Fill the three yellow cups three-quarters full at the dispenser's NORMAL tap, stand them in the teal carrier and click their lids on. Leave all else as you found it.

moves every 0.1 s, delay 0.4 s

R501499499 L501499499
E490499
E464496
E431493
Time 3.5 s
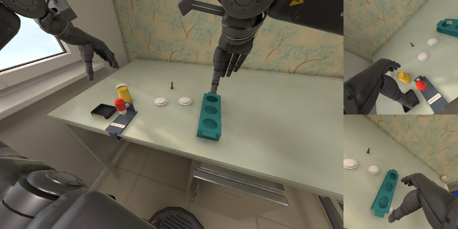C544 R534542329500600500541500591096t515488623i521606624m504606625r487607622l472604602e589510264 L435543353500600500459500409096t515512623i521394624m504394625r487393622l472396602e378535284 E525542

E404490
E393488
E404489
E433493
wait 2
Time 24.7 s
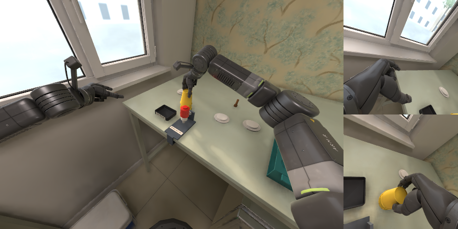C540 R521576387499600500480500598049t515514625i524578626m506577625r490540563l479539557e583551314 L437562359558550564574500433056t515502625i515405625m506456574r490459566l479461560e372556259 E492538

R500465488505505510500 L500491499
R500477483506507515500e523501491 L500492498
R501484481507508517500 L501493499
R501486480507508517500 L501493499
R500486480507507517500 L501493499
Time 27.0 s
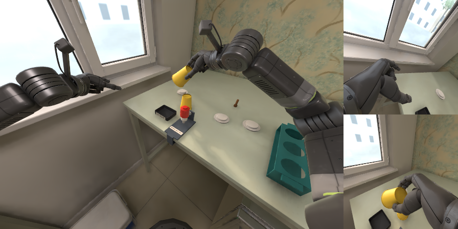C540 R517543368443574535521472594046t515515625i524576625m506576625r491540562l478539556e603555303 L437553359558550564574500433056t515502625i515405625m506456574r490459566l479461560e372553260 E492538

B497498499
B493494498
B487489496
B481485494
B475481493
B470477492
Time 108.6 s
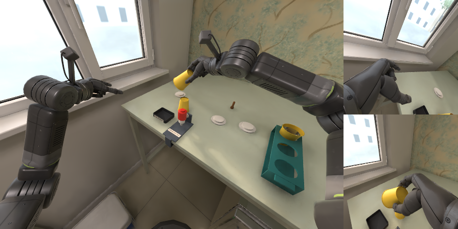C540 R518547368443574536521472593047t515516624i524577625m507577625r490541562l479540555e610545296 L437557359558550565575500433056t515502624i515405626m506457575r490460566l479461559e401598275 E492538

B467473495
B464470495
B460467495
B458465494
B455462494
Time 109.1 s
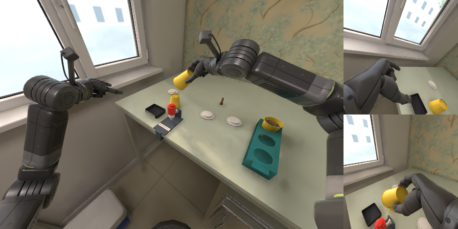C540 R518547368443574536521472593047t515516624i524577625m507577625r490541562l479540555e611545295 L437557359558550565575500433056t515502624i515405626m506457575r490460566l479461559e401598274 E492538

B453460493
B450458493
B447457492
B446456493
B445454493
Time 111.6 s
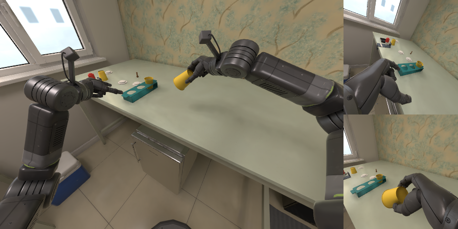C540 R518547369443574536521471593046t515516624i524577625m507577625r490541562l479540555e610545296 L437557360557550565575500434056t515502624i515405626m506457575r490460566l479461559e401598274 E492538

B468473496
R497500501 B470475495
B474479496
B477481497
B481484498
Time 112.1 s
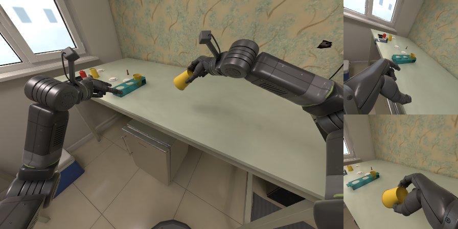C540 R517547369443574536521471593046t515516624i524577625m507577625r490541562l479540555e610545297 L437557360557550565575500434056t515502624i515405626m506457575r490460566l479461559e401598275 E492538

B485487498
B489491498
B493494499
hold
B499498500
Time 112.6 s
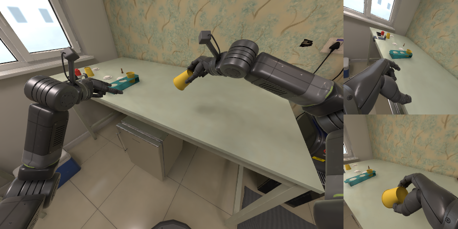C540 R517547369443574536521471593046t515516624i524577625m507577625r490541562l479540555e609545298 L437557360557550565575500434056t515502624i515405626m506457575r490460566l479461559e400598276 E492538

B499495499
B497491499
B496486499
B494481498
B493477497
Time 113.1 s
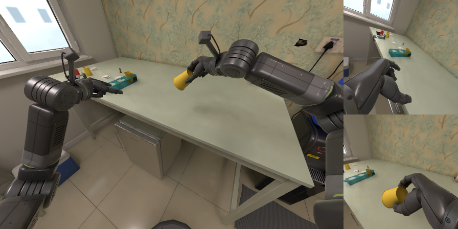C540 R517547369443574536521471593046t515516624i524577625m507577625r490541562l479540555e609545298 L437557360558550565575500434056t515502624i515405626m506457575r490460566l479461559e400598276 E492538

B492473497
B491470497
B490466497
B488462496
B487457496
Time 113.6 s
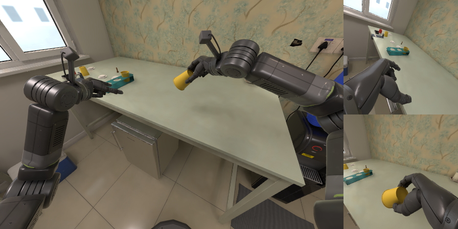C540 R518547369443574536521471593046t515516624i524577625m507577625r490541562l479540555e610545297 L437557359558550565575500433056t515502624i515405626m506457575r490460566l479461559e401598276 E492538

B486454495
B486450495
B485448494
B484445494
B482442494
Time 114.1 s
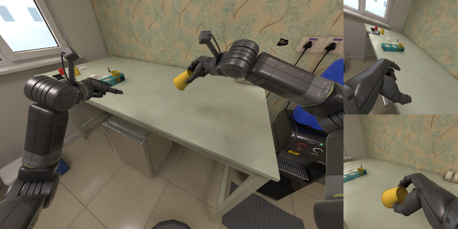C540 R518547369443574536521471593046t515516624i524577625m507577625r490541562l479540555e612545297 L437557360558550565575500433056t515502624i515405626m506457575r490460566l479461559e403598276 E492538

B481439494
B481438494
B481436493
B480434493
B479431493
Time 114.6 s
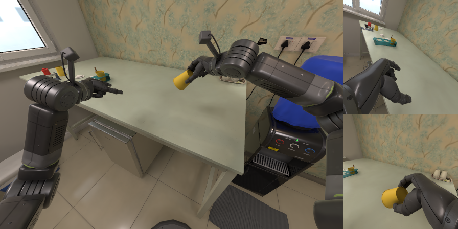C540 R518547369443574536521472593046t515516624i524577625m507577625r490541562l479540555e613545297 L437557360558550565575500433056t515502624i515405626m506457575r490460566l479461559e404598275 E492538

B479430493
B479430493
B478429493
B478429493
B478428492
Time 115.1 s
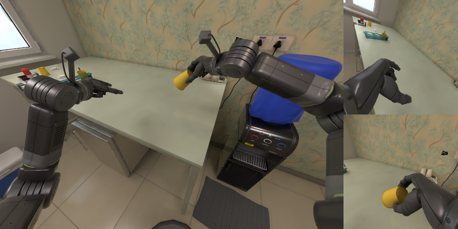C540 R518547369443574536521471593046t515516624i524577625m507577625r490541562l479540555e613545297 L437557360558550565575500434056t515502624i515405626m506457575r490460566l479461559e404598276 E492538

B479429492
B479428492
B479430493
B479430493
B479431493
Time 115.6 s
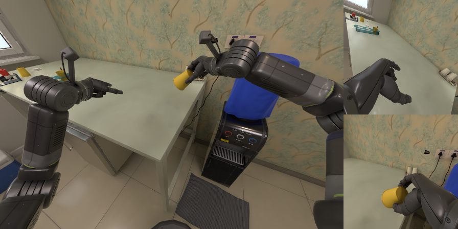C540 R518547369443574536521471593046t515516624i524577625m507577625r490541562l479540555e613545297 L437557360558550565575500434056t515502624i515405626m506457575r490460566l479461559e403598276 E492538

B479431493
B480435493
B481437493
B482438494
B483441494
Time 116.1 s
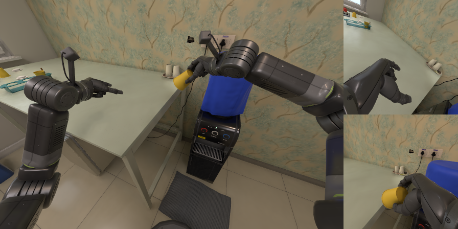C540 R518547369443574536521471593046t515516624i524577625m507577625r490541562l479540555e612545297 L437557360558550565575500434056t515502624i515405626m506457575r490460566l479461559e403598276 E492538

B483444494
B483447494
B485450495
B486452495
B487456496
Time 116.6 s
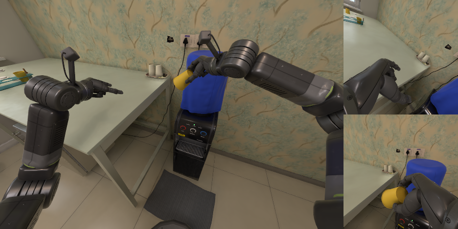C540 R517547369443574536521472593046t515516624i524577625m507577625r490541562l479540555e611545297 L437557360557550565575500434056t515502624i515405626m506457575r490460566l479461559e402598276 E492538

B487459496
B489463496
B491467496
B492471497
B492475498
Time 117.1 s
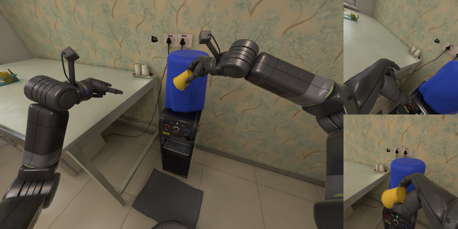C540 R517547369443574536521471593046t515516624i524577625m507577625r490541562l479540555e610545297 L437557360557550565575500434056t515502624i515405626m506457575r490460566l479461559e401598276 E492538

B493479498
B495484498
B497488499
B498492499
hold
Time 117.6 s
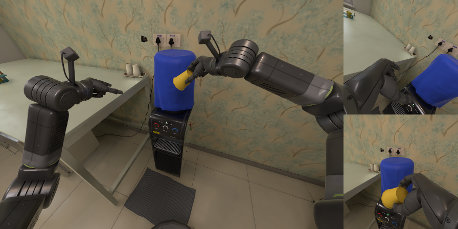C540 R517547369443574536521472593046t515516624i524577625m507577625r490541562l479540555e609545297 L437557360557550565575500434056t515502624i515405626m506457575r490460566l479461559e400598276 E492538

hold
hold
hold
hold
hold
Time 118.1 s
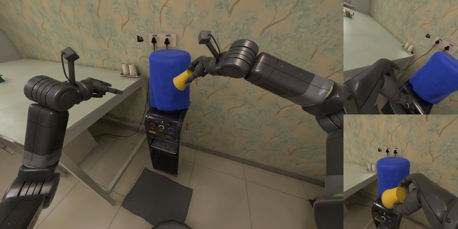C540 R517547369443574536521472593046t515516624i524577625m507577625r490541562l479540555e608545298 L437557360557550565575500434056t515502624i515405626m506457575r490460566l479461559e399598276 E492538

R500500499 L500500499
R500503499e498511503 L500503499e504507502
R499509499e497522506 L499509499e507514504
R499515499e496530508 L500515500e509521505
R499519500e496534508 L500519500e508525505
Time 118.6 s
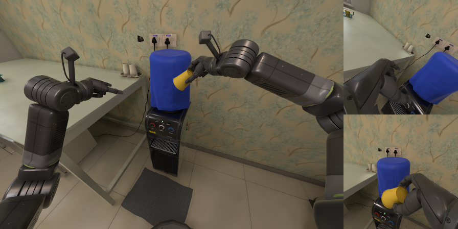C540 R518547369443574536521471593046t515516624i524577625m507577625r490541562l479540555e608545298 L437557360558550565575500434056t515502624i515405626m506457575r490460566l479461559e399598276 E492538

R500523500e497537508 L500523499500500500500e508529505
R500528499e497540508 L499528499e507533504
R500528499500500500500e497539508 L499528499e506533504
R499526499e497537508 L500527499e506531505
R499524499e497534508 L500524499500500500500e505529507
